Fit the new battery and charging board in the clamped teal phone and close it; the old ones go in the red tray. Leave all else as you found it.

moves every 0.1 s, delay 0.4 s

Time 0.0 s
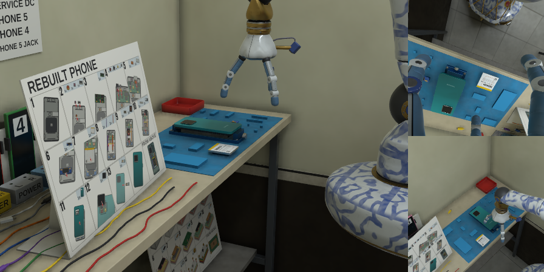C518 R532581595500600500445500417142t500418647i571541647m429541647e602495560

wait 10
B503500502
B511500508
B522501515
B531501521
B536501526
B539502528
B539502527
B535501525
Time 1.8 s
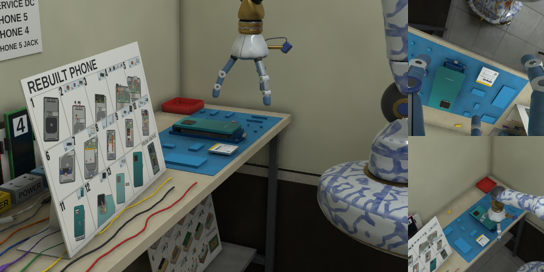C518 R525581595499600500448500415142t500418647i571541647m429541647e598495561

B528501520
B518501513
hold
hold
hold
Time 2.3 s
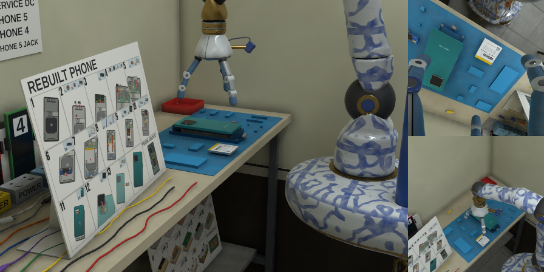C518 R504581595500600500456500410142t500418647i571541647m429541647e579495568

hold
R501498508t500503500i497499500m503498500
R502497517t500505500i496498500m504498500
R502501528i496498500m504498500
R502508535t500504500i497498500m504498500
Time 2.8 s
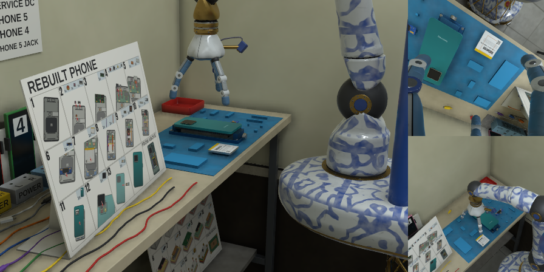C518 R500581594500600500457500410142t500418647i571541647m429541647e575495569

R502521538t500503500i497498500m504498500
R503532536t500503500i497498500
R502536526t500502501i496497501m504498501
R502535514t500513503i482489503m518490503
R501529506t500501500i498499500m502499500
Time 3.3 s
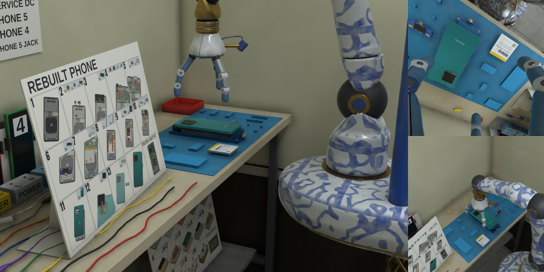C518 R502583607500600500458500409135t500424647i566538647m435538647e572495572

R500520502500501500500t500510501i487493501m513492501
R500510500t500494498i509506498m490505498
Ri508505498
hold
hold
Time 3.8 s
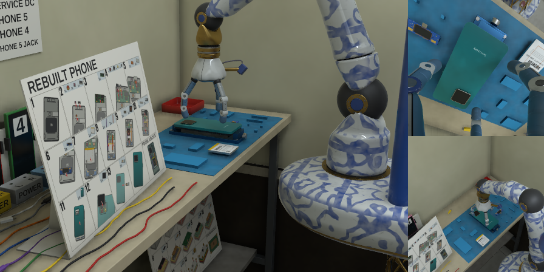C518 R503600617500600500457500410114t500432648i555532649m445532649e564499579

R497502501
R494504502501500500500
R494506503
R497505502
R499503501
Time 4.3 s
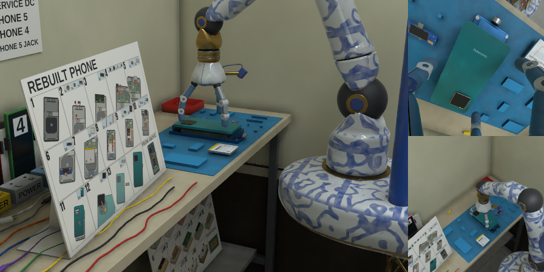C518 R502602617500600500457500410129t500427647i563536647m437536647e563499579

R499501500500500501500
hold
hold
R500504500
R500508500
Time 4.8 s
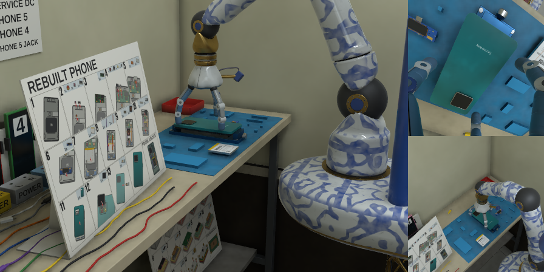C518 R500604618500600501457501410129t500427647i563537647m437536647e560500580

R500510500
R500509500
R500507500
R500504500
R500502500
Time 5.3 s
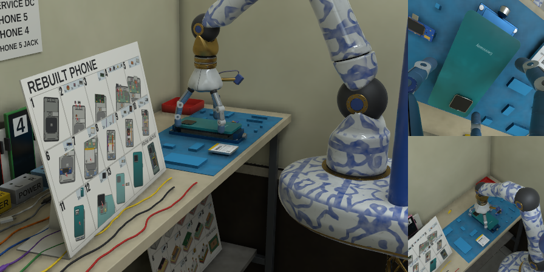C518 R500607618499600500457500410129t500427647i563537647m437536647e559501581

hold
hold
hold
Rt500506500i496497500m503498500
Rt500512500i491494500m508495500
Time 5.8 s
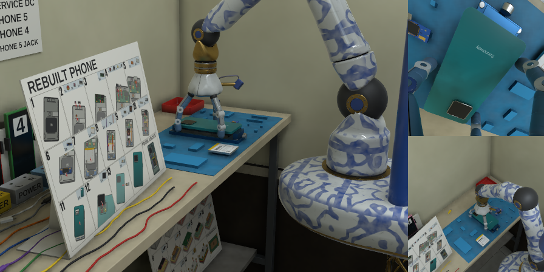C518 R500609618500600500457500410129t500427647i563537647m437536647e558501582

Rt500512500i490494500m509495500
Ri490494500m509495500
Rt500494500i490494500m509495500
Ri501501500m509494500
Rm509494500
Ri504502500m509494500
Rt500516501i483489500m514491500
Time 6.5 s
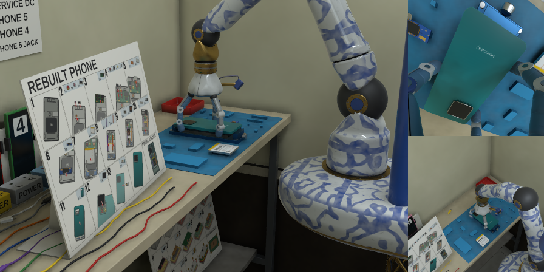C518 R500609618499600500457500410110t500436647i553531647m445532647e558501582

Rt500530499i465479494m529482495
Rt500539496i455474487m540475488
hold
R501497501t500541493i468474485m532473486
R501495501i479473489m521473489
R501493501t500538495i486473492m515474492
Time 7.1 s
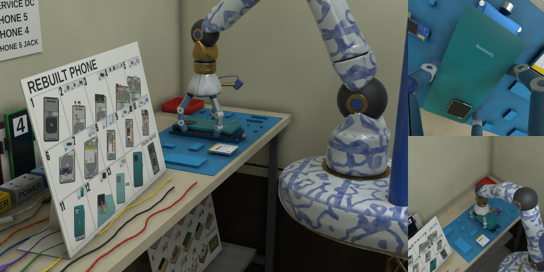C518 R500609618499600500457500410098t500435647i545529647m456529647e558501582

R500490500t500533497i492475495m508475495
R500491500t500529499i499477498m501478498
R500491500t500526499i503479499m497480499
R500492500t500525500i505480499m495481499
Rt500525500i505481499m494482499
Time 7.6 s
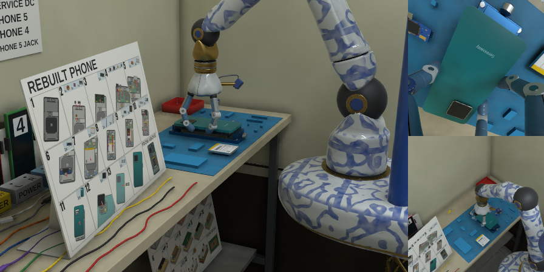C518 R500608618499600501457500410077t500436646i525528644m475529644e558501581

R500499500t500525500i506482499m493483499
hold
Ri506482499m494483499
R499497497i507482499m494483499
R496493492
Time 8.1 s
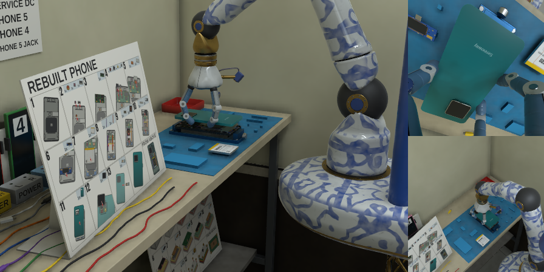C518 R500604618499600501457500410079t500433645i527526645m472527645e560500580

R492492484
R487494475
R483496466
R480497460499499500500
R478500456
R477503454
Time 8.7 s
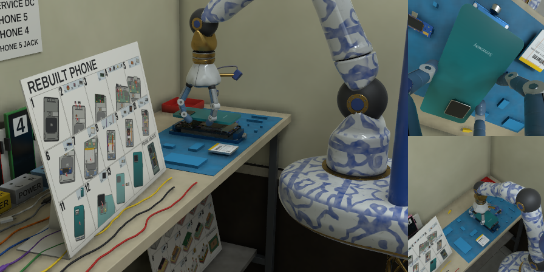C518 R498602614499600501457500410080t500433645i528525645m471526645e561500579

R476505454
R477508454
R479512458
R481515463
R485517472
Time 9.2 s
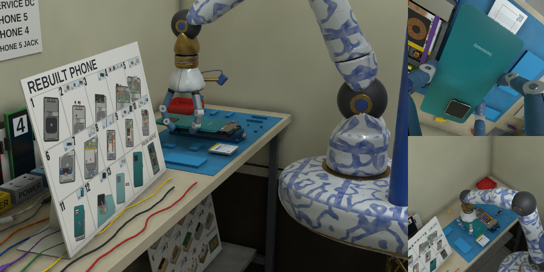C518 R487602593500600500457500410080t500433645i528525645m471526645e556501574

R491519483499500501500
R496517491
R499511497
R500505499
R500502500
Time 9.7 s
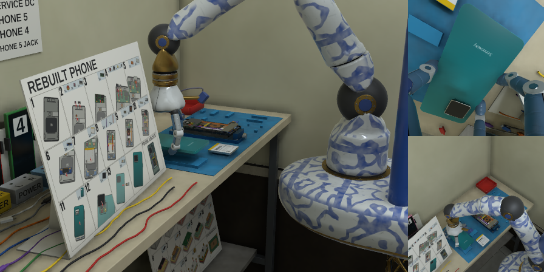C518 R476609572500600500457500409080t500433645i528525645m471526645e546505569

hold
hold
hold
Rt500514502i502492500m498492500
Rt500501500i499500500m499500500
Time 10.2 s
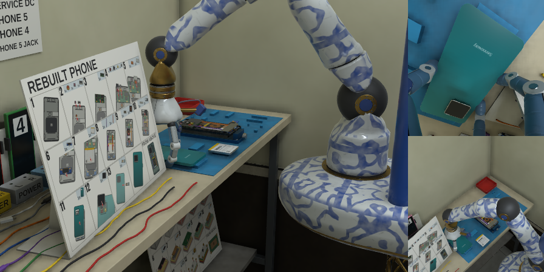C518 R474614570499600499458499409080t500433645i528525645m471526645e543507569

Rt500499500i501500501m499500501
Rt500499500i503500501m498501501
Rt500499500i504500501m497501501
Rt500498500i505501501m496501501
Rt500496500i518506501m483506501
Rt500494501i531510500m469509500
Rt500492501i540514497m461513497
Rt500498502i537514494m465511495
Rt500499501i512503498m489503498
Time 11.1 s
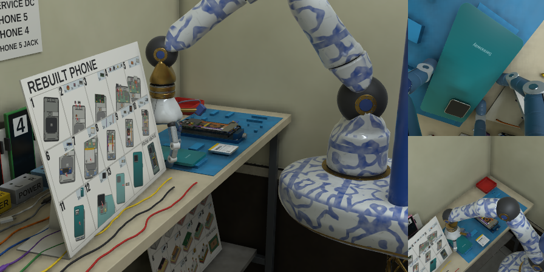C518 R475614570499600499457499409085t500429645i529527646m471528646e544507569

Rt500502501i497497501m503498501
Rt500502500i491495503
hold
R500497500m502499501
R500492500
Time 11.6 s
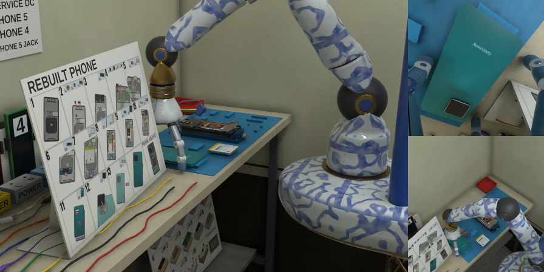C518 R475614570499600499458499409142t500422646i572542644m429540644e543507569

R500488500t500501500
R500487500t500502500
R500490500t500503500
hold
R500499501
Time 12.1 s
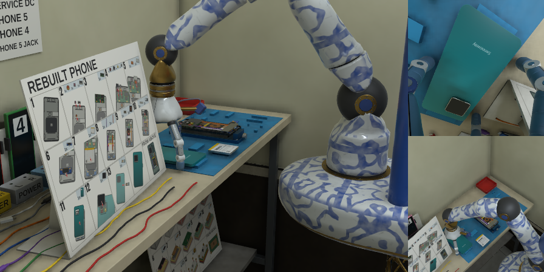C518 R475613570499600499458499409133t500424646i564537646m436537646e544507569

hold
hold
R502494505t500505500i495497500m505497500
R504489511t500510500i490494500m510494500
R506488521t500510500i489494500m510494500
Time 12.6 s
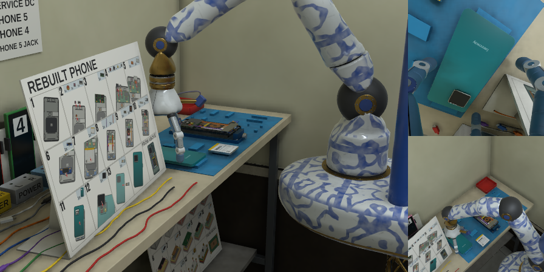C518 R474609570499600499458499409131t500427646i564537646m436537647e546506568

R508490531t500508500i489494500m510494500
R511492540t500505500i489494500m510494500
R513493546t500504500i489494500m511494500
R514495549t500506500i489494500m510494500e506498510
R514497550501501499500t500508500i490494497m510494498
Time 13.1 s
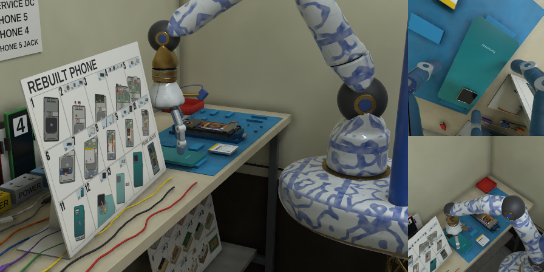C518 R476605575499600499457499409112t500436647i556532646m444532647e549504570

R513499549t500509500i490494493m510494494
R513501550t500509500i490494489m510494490
R513502548t500509500i495497494m505497494
R513504545501500500500t500511494i496497494m504498494
R511506538t500512490m503498496
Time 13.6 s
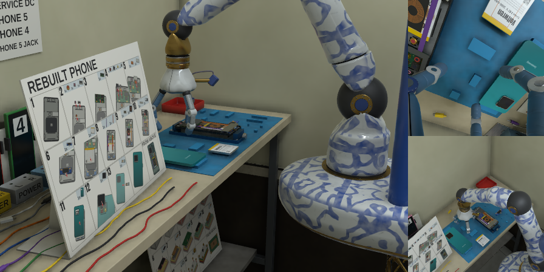C518 R483602599499600499457499410083t500445647i540523646m459524646e553503576

R509507530t500511490i499500500m501499500
R506507520t500509498i492495496m509495496
R503507512t500497502i499500499m501500498
R501504505t500499499m500500498
R500502501t500499496
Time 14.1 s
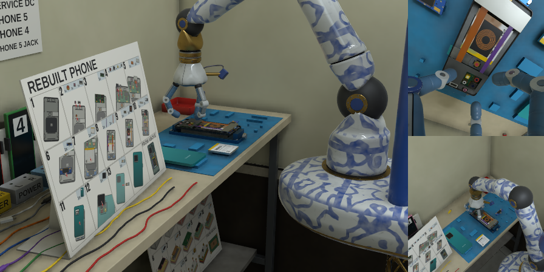C518 R491604624500600500457500410056t500461642i529517635m470517636e553505585

Rt500502496
hold
Rt500501498i501500500
R500504500t500501499
R500509500
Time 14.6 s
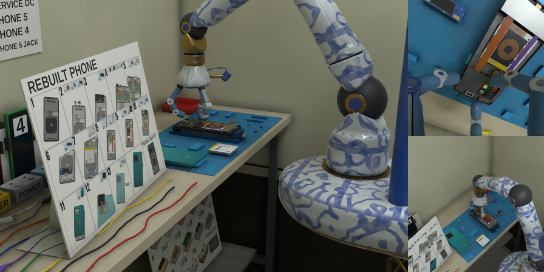C518 R493606630500600500457500410049t500466637i527516634m472516634e552506588

R500509500
R500506500
hold
hold
hold
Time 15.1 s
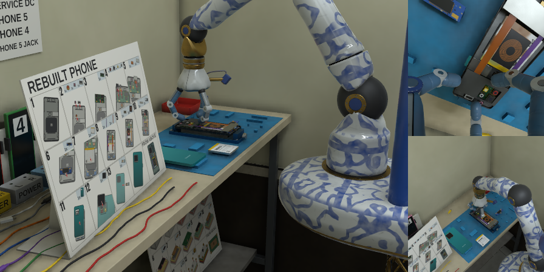C518 R493609630500600500457500410049t500467634i528516634m471516634e551507588

Rt500504499i496498499m504498499
Rt500502499i497498499m503498499
Rt500503499i495497498m506497498
Rm504498498
R500499499t500503498i496498498m505498498
R500498499m504498498
R500496500
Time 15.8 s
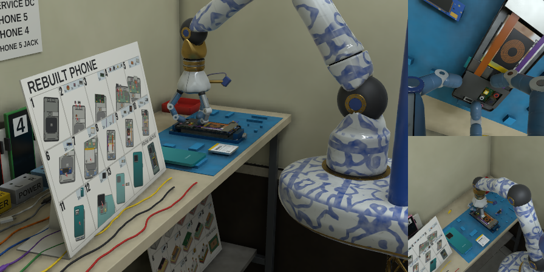C518 R492610630500600500457500410045t500470633i526515633m473515633e550507589

R500494500t500505499i495498498m506497498
R500493500
R500492500
R500492500t500504498
R500494500
R500496500t500503498i496498498m505498498
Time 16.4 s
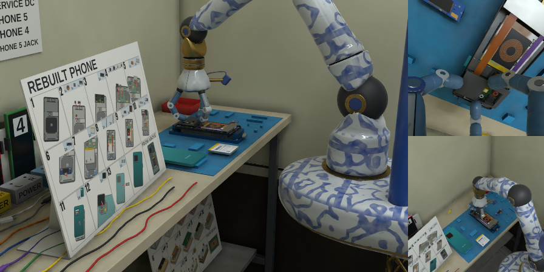C518 R492609629500600500457500410042t500471632i525514632m475514632e551507588

Rt500502499i497498499m504498499
R500499500i497499499
Rm503498499
Ri498499499
R497498498t500501499m502499499
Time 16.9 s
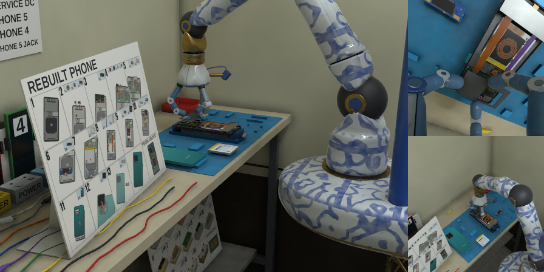C518 R493605629500600500457500410041t500471633i525514632m475515633e552506588

R492495494
R485494488
R478496482
R470500476501500500500m503499499
R464505471t500502499
R463511470
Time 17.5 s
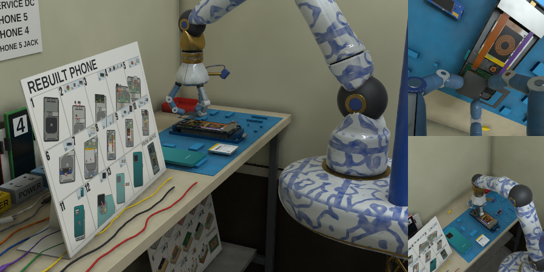C518 R491604628500600500457500410041t500471633i525514632m475514633e552506587

R466516473500501500500m503498499
R474519479
R485521488
R494518495
R498513498
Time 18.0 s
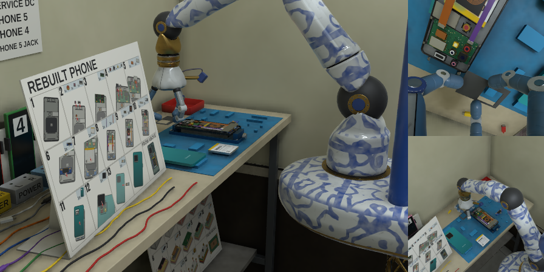C518 R474606615500600501457501410041t500471633i525514632m475514633e542511584

R500507499
hold
hold
R500500501
hold
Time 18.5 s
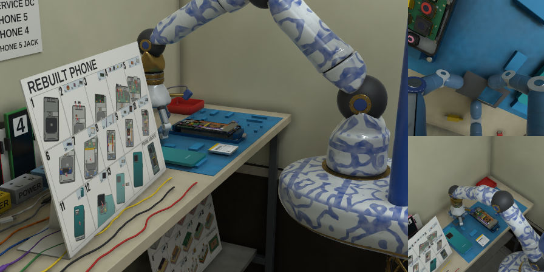C518 R466615609500600501456501410041t500471633i525514632m475514633e535517583

Rt500501500i498500500m502499500
Rt500499501i501501501m499500501
Rt500496502i504503502m496502502
Ri505504503m495503503
R500500500t500496501i505504503m495503503
Ri503502501
R500496500i501500500m499501500
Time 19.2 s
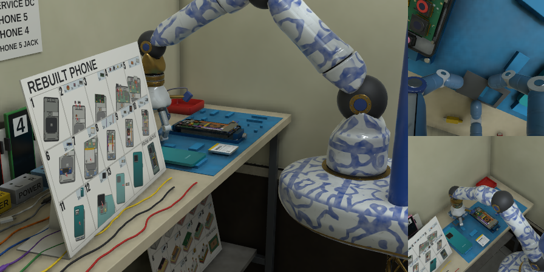C518 R466616609500600501456501410042t500471633i525514633m475514633e535517584

R500490500
R500489500
Rt500499501
hold
hold
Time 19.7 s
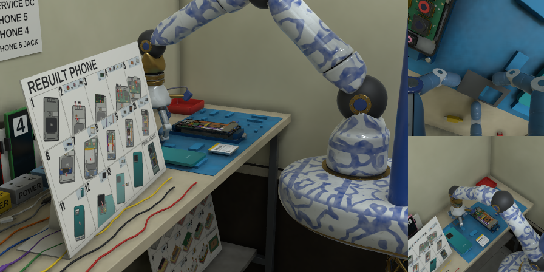C518 R466615609500600501456501410053t500466635i530517635m470517636e535517584

R505494501t500506497i495497497m505497497
R512488502501500500500t500511497i490495497m510494497
R523486504t500505498i493497498m506496498
R533489505501500499500t500497500i500500499m499500499
R542491507502500499500t500500499i499499500m501499500
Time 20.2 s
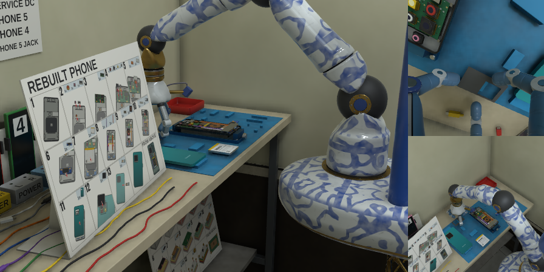C518 R466612609500600501456501410053t500466635i530517635m470518635e536516583

R548492508502499498500t500497501i496497498m505497498
R551494509502499498500t500507498i485491492m516491492
R550496509502500498500t500501500i498499500m503499500
R550498509502500498500t500503499m499501501
R548500509502500498500t500507497i496498499m503498499
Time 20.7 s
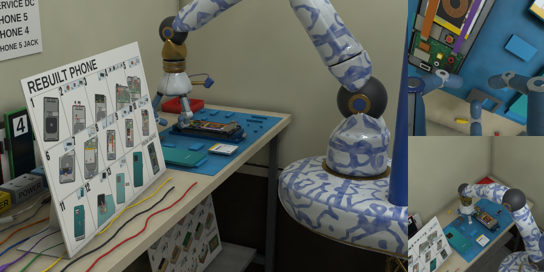C518 R483606612500600504456504410040t500471633i524514633m476514633e547507581

R541501508t500503501i503502502m497502502
R532502506501500498500t500501501
R522504504
R513504502i502501501
R507502501
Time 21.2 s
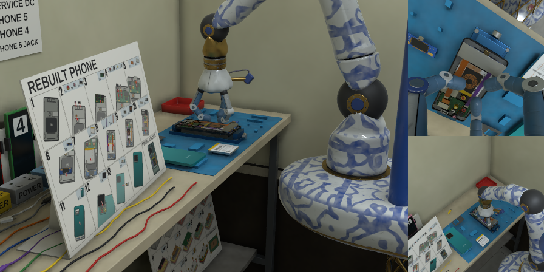C518 R510605616502600508457508410024t500477631i516509630m484509630e565498577

hold
R500500500
hold
R500501500
R500504500
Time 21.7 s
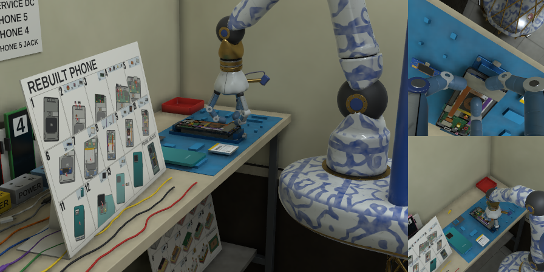C518 R519607618503600508457509410031t500476633i520512633m480512633e571496576

R500507501
R500507501
R500504500
R500502500
hold
hold
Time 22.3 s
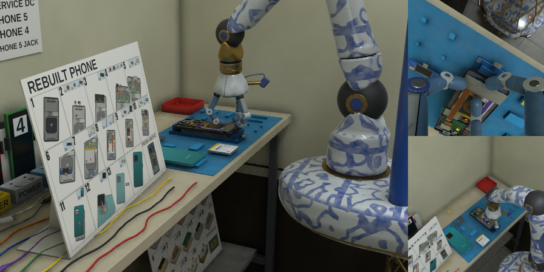C518 R518609618504600508457509410031t500476633i520512633m480512633e569497576

Rt500504500i498499500m502498500
Rt500502499i499499499m501499499
Rt500502499i498499499m502499499
Rt500501499i498499499m501499499
Rt500501500
Rt500501501i499500501m501499501
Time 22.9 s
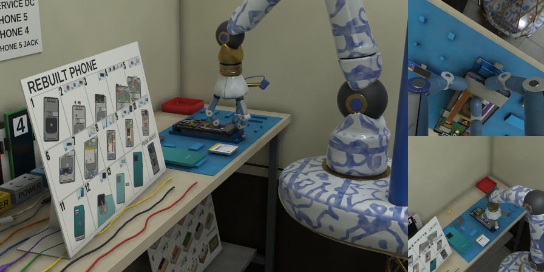C518 R518610618504600508457509410028t500478633i520511633m481511632e569497577

Rt500500501i499500500
Rt500501500i499499500m501500500
Ri498499499m501499499
Rt500502500i499499500m501499500
Rt500501500m501499500
hold
Ri499499500m502499500
Ri499500501m500500501
Rt500501500i499499500m501500500
R500499500i500500501m500500501
R500498500
hold
R500498500
R500497500m500500499
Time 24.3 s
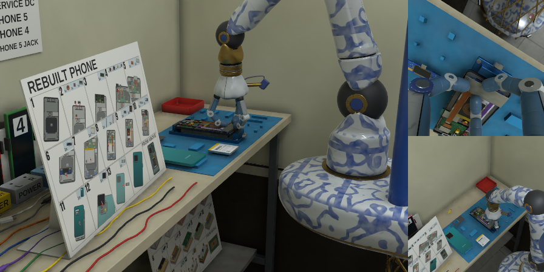C518 R518610618504600508457509410020t500482632i516509632m484509632e569497577

Ri499500499
R500497500m500500499
R500498500i500500499
R500498500
R500497500
R500495500
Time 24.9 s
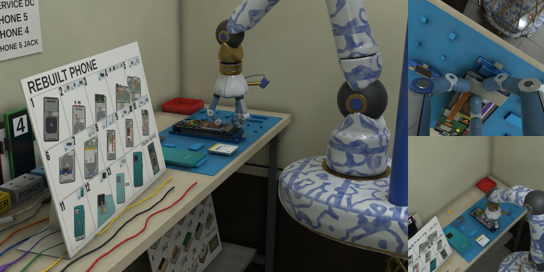C518 R518609618504600508457509410020t500482632i516509633m484509633e569497577

R500493500
R500493500
R500494500
hold
hold
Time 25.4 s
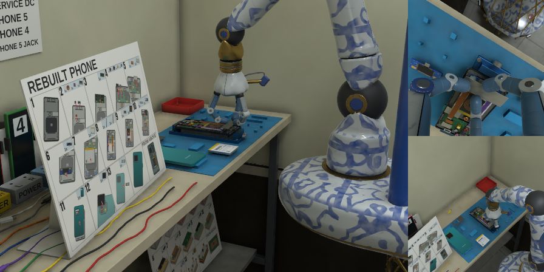C518 R518607618504600508457509410020t500482632i516509632m484509633e570496576

hold
R500496506
R501494514
R501495524
R501496534
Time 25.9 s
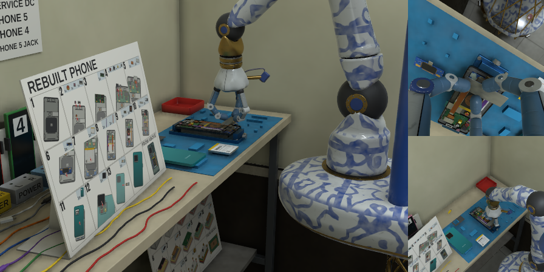C518 R518605618504600508457509410020t500482632i516509632m484509633e571496575

R502498544501500501500
R502500549
R502502551501500501500e482511522
R502504552
R502506552501500501500
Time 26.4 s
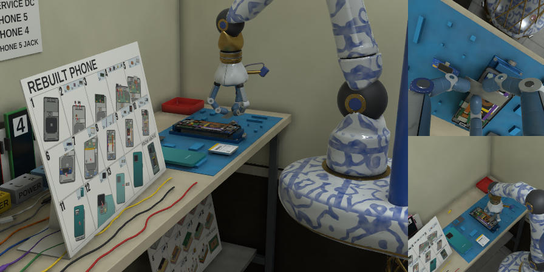C518 R519603628504600508457509410020t500482632i516509632m484509633e569497579

R502509551501500502500
R501512547
R501515540
R501518528
R501518516
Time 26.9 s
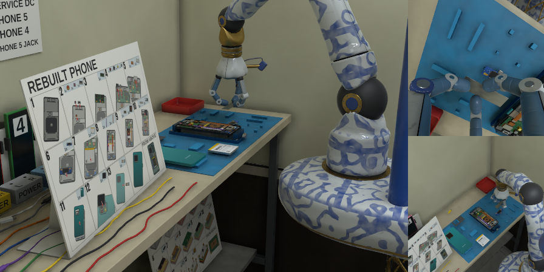C518 R521604655503600508457508410020t500482632i516509632m484509633e561503592

R500514507
R500509502
R500504500
hold
hold
